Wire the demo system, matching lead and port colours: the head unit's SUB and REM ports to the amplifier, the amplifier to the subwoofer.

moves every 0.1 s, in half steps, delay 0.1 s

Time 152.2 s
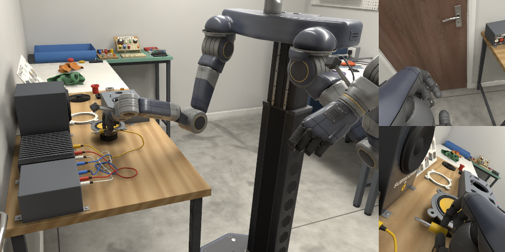C522 R419635555468593518464470588003t518533607i518558608m506545564r490543556l478542551e504624566 L563587428474591534580500560012t517472606i517434608m506457574r490460566l479460560e630601461

R450524509504500505500t500505498
R455528516504498505500t500506497i502493496m500500499
R457530520503498504500t500507496i502492495
R458528530i502491495
R463524539t500508496
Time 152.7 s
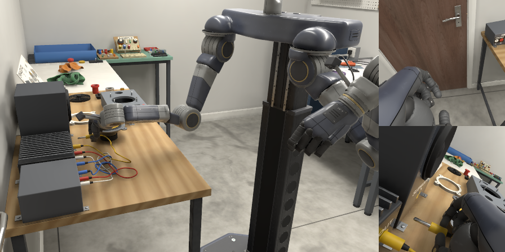C522 R405642557465591522464466587003t518533607i519558608m506545563r490543556l478542551e498621565 L563587428474591534580500560012t517472606i517434608m506457574r490460566l479460560e630601461

R469516547t500507496
R474506552t500506497i500492496
R476504555t500507497
R478504556t500508496i501491495
R483504548t500509496i502490494r499501500
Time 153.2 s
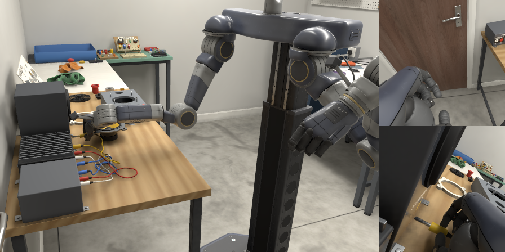C522 R396646569465591522464466587003t518533607i518558608m506545563r490543556l478542551e494621568 L564587428474591534580500560012t517472606i517434608m506457574r490460566l479460560e630601461

R489504537
R495504522
hold
hold
hold
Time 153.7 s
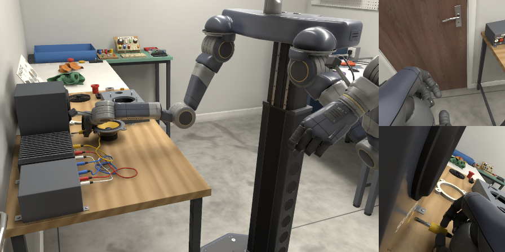C522 R393646576465591522464466587003t517533607i518558608m506545563r490543556l478542551e494622571 L563587428474591534580500560012t517472606i517434608m506457574r490460566l479460560e630601461

R499504502499498502500
R498504499498498504500
R496506500498496504500
R494506499498496504500
R491506500497496505500
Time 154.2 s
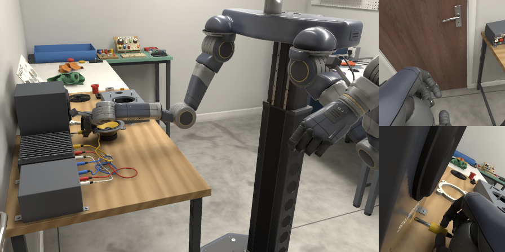C522 R392646576463591521463465586003t517533607i518558608m506545563r490543556l478542551e494622571 L564587428474591534580500560012t517472606i517434608m506457574r490460566l479460560e630601461

R491506500497496505500
hold
hold
hold
R494502499
R487502495
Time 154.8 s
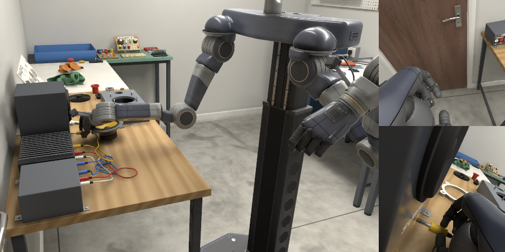C522 R391646576460590519462465586003t517533607i518558608m506545563r490543556l478542551e494622571 L563587428474591534580500560012t517472606i517434608m506457574r490460566l479460560e630601461

R483502493
R485500494
R489500494
hold
hold
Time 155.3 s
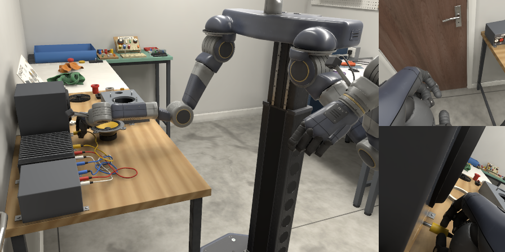C522 R388646574460590519463465586002t516534606i518558608m506545563r490543556l478542551e491620570 L564587428474591534580500560012t517472606i517434608m506457574r490460566l479460560e630601461

hold
R498502499t503512494i503487492m500500501
R495502497t504521488i505480485r500499501l500500501
R491502495t505528480i507474477
R485502494
R480500491t505529479i507473476r500501499l501500499
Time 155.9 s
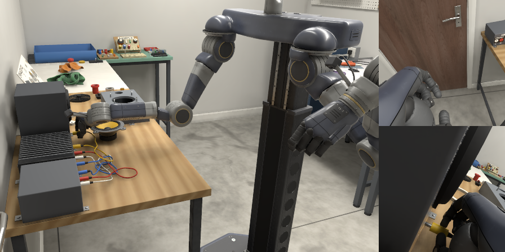C522 R387646574461590519463465586002t517534606i518557608m506545563r490542557l478542552e490619570 L564587428474591534580500560012t517472606i517434608m506457574r490460566l479460560e630601461

R479500488m500500499
R479500488
R479496488
R479496488
R474496485
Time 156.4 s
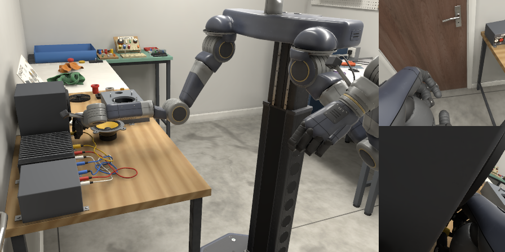C522 R384647572461590519463466586001t515535606i518558608m506545563r490543556l478542551e487617568 L564587428474591534580500560012t517472606i517434608m506457574r490460566l479460560e630601461

hold
hold
hold
hold
R492498498t505515491i504483490
R503502504t501500500i500499500
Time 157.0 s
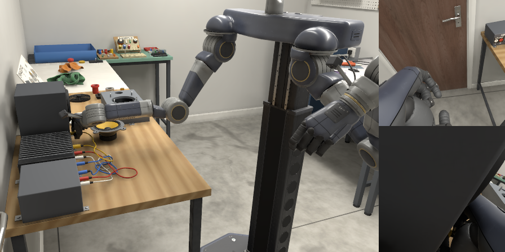C522 R384647572461590519464466587001t513536605i518559609m506545563r490543556l478542551e486616568 L564587428474591534580500560012t517472606i517434608m506457574r490460566l479460560e630601461

R505504503t500499500i500501500
R504502500t499497500i500503500
R512486500t499495501i500503499
R523466496t500499500i500499500
R539444496495498502500t501492500i499508499m500499503r500498502l500499502
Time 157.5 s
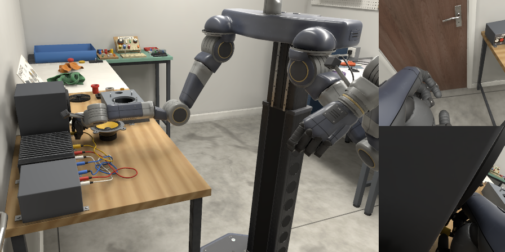C522 R385646572460590519462465586006t513533606i518562609m506545563r490543556l478542551e489618569 L563587428474591534580500560012t517472606i517434608m506457574r490460566l479460560e630601461

R552432497490498506500t502492501m500499506r500499503l500499503
R564428501486498508500t503493501m500500507r500498507l500500505
R568430506483498511500m500500506r500500504l500499504
R571436512480498512500t502499500m500500505r500500504
R575442517478498511500m500499504r500500502l500500502
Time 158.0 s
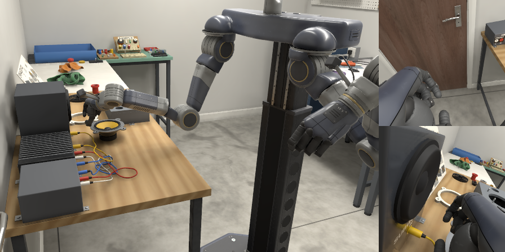C522 R399628571454588509463472588018t515524607i517570608m506544570r490541562l478541556e499624571 L563587428474591534580500560012t517472606i517434608m506457574r490460566l479460560e630601461

R579452523480498512500t501500500r500500502l501500502
R580462528480498512500r500500502
R569476532480498512500
R554488530480498512500r500499501l500499501
R529496518487498507500
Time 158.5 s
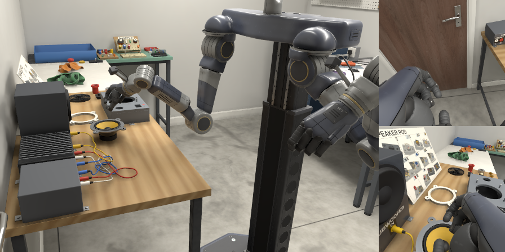C522 R419616576444583491463485592018t517524607i517570608m506543574r490541565l479540558e512630579 L563587428474591534580500560012t517472606i517434608m506457574r490460566l479460560e630601461

R510498508r500499501
Rl501500501
hold
hold
hold
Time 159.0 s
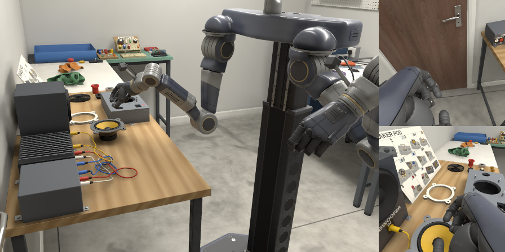C522 R423615578442580485462489592018t517524607i517570608m506543574r490540566l479539560e516631581 L563587428474591534580500560012t517472606i517434608m506457574r490460566l479460560e630601461

hold
hold
hold
hold
hold
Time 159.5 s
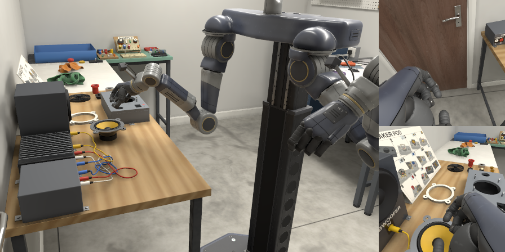C522 R423615578442580486462489592018t517524607i517570608m506543574r490540566l479539560e516631581 L563587428474591534580500560012t517472606i517434608m506457574r490460566l479460560e630601461

hold
hold
hold
hold
hold
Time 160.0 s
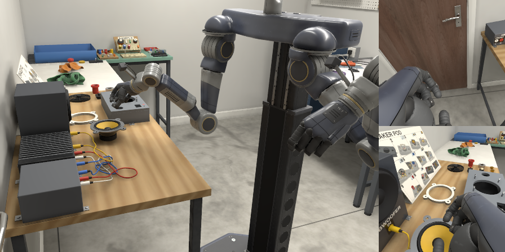C522 R423615578442580486462489592018t517524607i517570608m506543574r490540566l479539560e516631581 L563587428474591534580500560012t517472606i517434608m506457574r490460566l479460560e630601461

done
